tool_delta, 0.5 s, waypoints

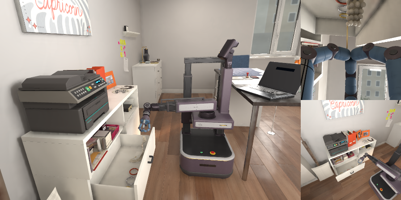R -85 701 1292, -14 54 -83, 85 -36 -38, 3, tips 0 -9 133, 8 4 133, -9 5 133. Camera 920, -1 31 95, 100 4 0

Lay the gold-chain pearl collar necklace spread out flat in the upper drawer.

R533448494510522493497t500505497i493496495m509495493
